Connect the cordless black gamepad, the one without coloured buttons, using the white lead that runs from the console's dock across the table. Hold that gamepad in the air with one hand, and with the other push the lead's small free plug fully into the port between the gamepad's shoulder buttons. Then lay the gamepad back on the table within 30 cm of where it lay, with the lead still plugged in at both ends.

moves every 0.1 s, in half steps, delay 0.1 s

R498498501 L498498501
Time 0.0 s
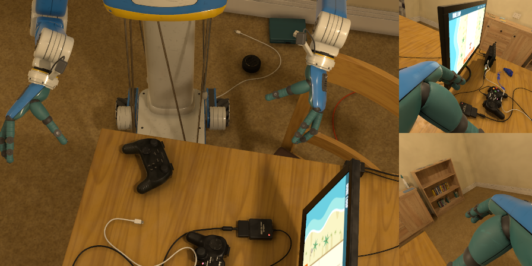C560 R419792409532554422407502463096t515488623i521606624m504606625e408817519 L555799433426561471451481585096t515512623i521394624m504394625e590797545

Rm500498500
Ri498500500m500481499
Ri496500500m500456485 L499496503
Ri495500500m501444462
Ri496500500m502456456
Rm502480467
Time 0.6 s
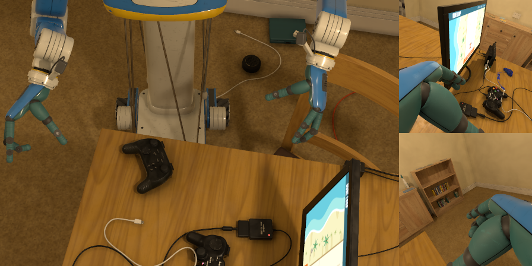C560 R419792408532554422407501463074t515488623i517605624m505549593e408817519 L555799433426561471451481585096t515512623i521394624m504394625e590797545

R499498503m501495485
Rm501498493
Rt500501501i500498501m500500495 Lt500499500i500501500m500501500
R507502500501498502500t500511502i500484500m500500496 L491504496502504496500t500497501i500502501
R520508497503494505500t500512502 L478516488504510491500t500489503i500507502m500504501
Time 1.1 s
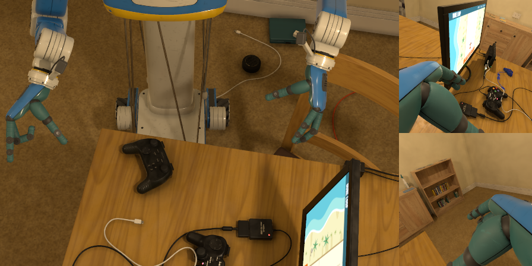C560 R420792409532555422407501463068t515489623i516601625m506544575e408817519 L555799433427562472451481585096t515511623i521396625m504394625e591797544

R536514494508488509500t500514501 L455528473507518481500t500499500i500501500m500501500
R549520491511484514500i500490487 L435538463509524476500i500499500
R554524492512482516500i500488484 L416540463511526472500
R554526492512482516500t500501497i501489485e492498476 L401536469511528472500
R552526494512482516500t500505494i501491493 L391528483510528470500t500501500
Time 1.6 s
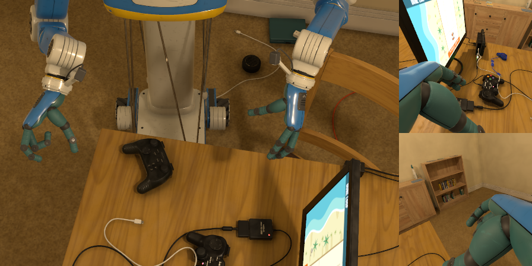C560 R431798407534564431412495452042t515504624i516577610m506544574e408817515 L539809426436576490464482592096t515510623i521396625m504395625e595800524

R551526495512480516500t500510486i501491498 L381520498507528470500
R549528496514480515500t500511484i500495500 L379516514507528470500
R546526495514480515500t501510487i501495500 L382512526505528471500
R546528495512482516500t501509493 L388512536504528469500
R543528494512482516500t501509498e496496470 L397510542503528470500
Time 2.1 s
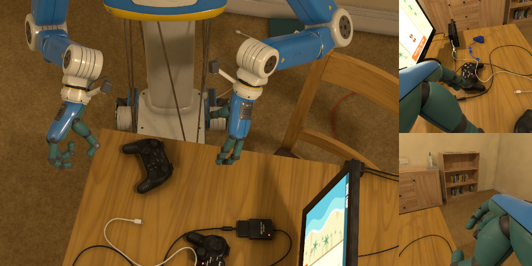C560 R443805405534576444422490438023t516518607i517569608m506544574e408816508 L512814430457590507482484597096t515510624i521396625m504395625e587804498

R542530495512480516500t500501499i500496499e493496469 L410510548500528469500
R539530495512480516500t500506498i501490496m500500498e494496468 L420508554500530469500
R539532495512480516500t500501500i499500500m500499500e499496472 L432508558500530469500
R537532496512482516500t501503500i500503501m500500501e501494471 L442508559498530471500
R536532497514482515500t501501501 L453512553496528470500
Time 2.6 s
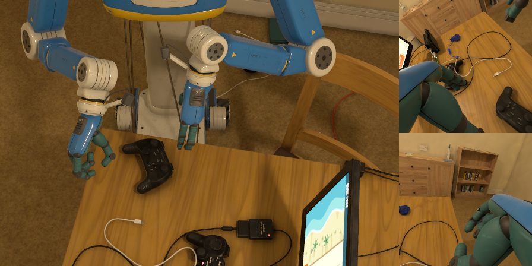C560 R452814404531585458434487426014t517525606i518565607m506543574e407815501 L495817442484598514502487599096t515510624i521396625m504395625e574805482

R533532496514482515500 L458514547494528471500
R530534496512480516500t500501500 L459520537494528471500
R530534496511480514500 L456526525491528470500
R527536498512482516500 L454532517489528471500
R524536497512482516500 L455534514489528471500
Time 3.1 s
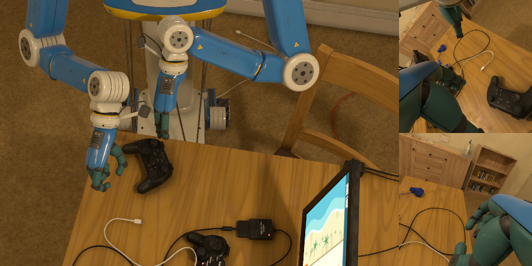C560 R460823403525593472448488415014t517526607i518568608m506544575e408814495 L486823450512599507522491597096t515511624i521396625m504395625e563805471

R522536498512482516500 L459536514488528472500
R521536496511482514500 L463536513486528473500
R520538497512482516500 L468538513485528476500
R518540498512480516500e497490472 L472540512485528476500
R516540499512480516500 L476542510483528476500
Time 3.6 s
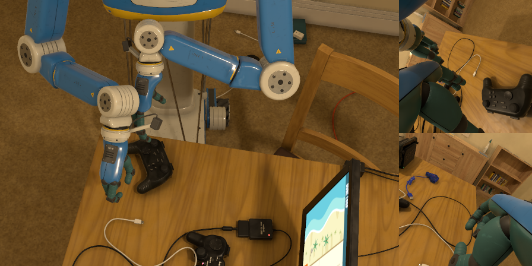C560 R464833402515598485463491407014t517526607i518568608m506544575e408813489 L478833452533594490542495590096t515511624i521396625m504395625e553803465

R513540499512482516500 L480542510481528477500
R511540498514482515500 L485542509479528478500
R511540498514482515500 L487542510480528479500e478488480
R509538499511482514500 L491540508481526481500
R507532500507486512500 L493534507483522484500
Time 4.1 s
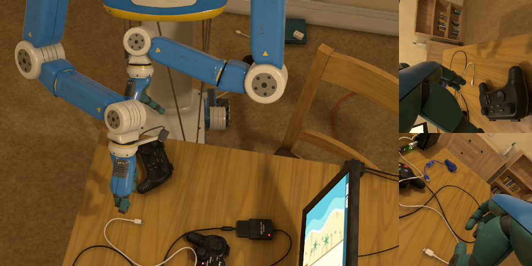C560 R466844402503600497479498402014t517526607i518568608m506544575e409811484 L474843453545583466561499579096t515511624i521396625m504395625e546800461

R504520500505490509500 L494522506489516490500
hold
hold
L502498503
hold
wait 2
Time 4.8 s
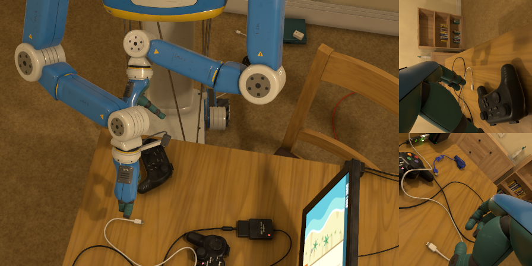C560 R466847402500600500483500401014t517526607i518568608m506544575e409810482 L473846453546579459567500574096t515511624i521396625m504395625e545800460

R502496503 L502496503
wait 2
R501496502
hold
R501496502
L501502502
L499516498
L498534497500498500500
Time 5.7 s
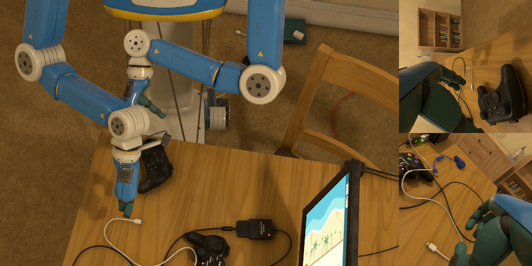C560 R467847402500600500483500401014t517526607i518568608m506544575e409810482 L474846453546579459567500574096t515511624i521396625m504395625e545800460

L497550492
L499560491500498500500
L502560492e497508511
L504554495e499506510
L507550496e501506509
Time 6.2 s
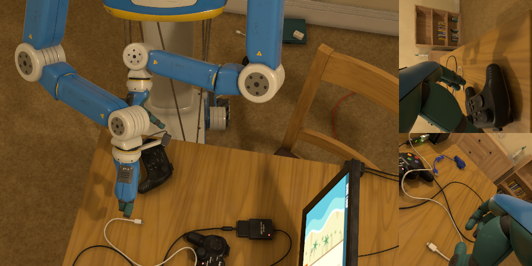C560 R467847402500600500483500401014t517526607i518568608m506544575e409810482 L473859451547579460566500575096t515511624i521396625m504395625e545803464

L507546496e502508511
L507538496e503506508
L506526499
L504514500
hold
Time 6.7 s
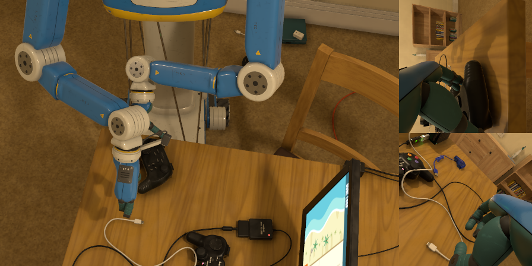C560 R467847402500600500483500401014t517526607i518568608m506544575e409810482 L475869450547579460566500575096t515511624i521396625m504395625e545804466

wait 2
Lt500493501i500506501m500505500
hold
Lt500494500i500506500m500505500
Lt500496500i500504500m500505500
Lt500496500i500504500m500505500
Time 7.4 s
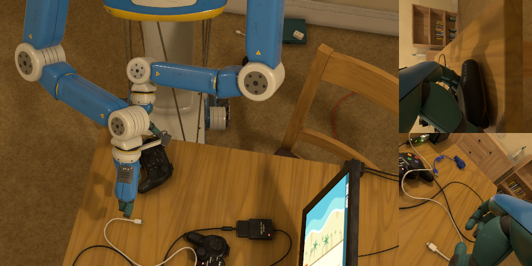C560 R467847402500600500483500401014t517526607i518568608m506544575e409810482 L475870450546579460566500575087t515503624i521403626m504400625e545804466

Lt500495500i500504500m500505500
Lt500495500i500504500m500505500
Lt500495500i500504500m500505500
Lt500495500i500504500m500505500
Lt499500500i500504500m500499500
Lt500501500i500504500m500499500
Li500504500
Li500504500
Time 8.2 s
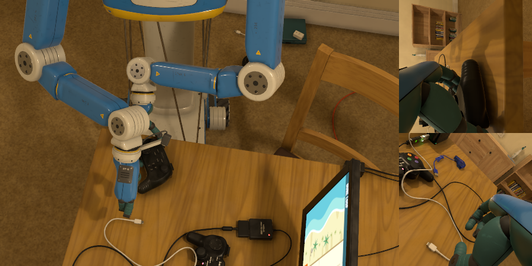C560 R467847402500600500483500401014t517526607i518568608m506544575e409810482 L475869450546579460566500575074t515498624i521414626m504406625e545804466

Li500504500
Lt500490500i500505500m500503500
Lt501474499i500514499m500509500
Lt502460495i499523497m500514499
Lt502460493i499525496
Lt503459492i499527495m500516498
Li499526495m500517498
hold
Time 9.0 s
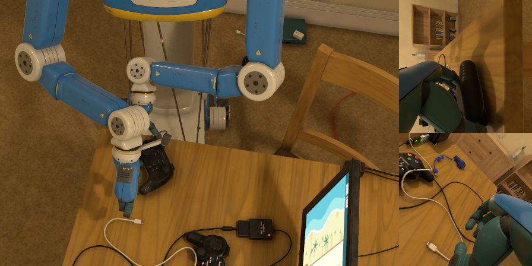C560 R467847402500600500483500401014t517526607i518568608m506544575e409810482 L475869450547579460566499575064t515492625i521417625m504408625e545804466

hold
hold
L501490502
R501500502 L501480502
R496514500 L501468502
R492532498500502500500 L503464505
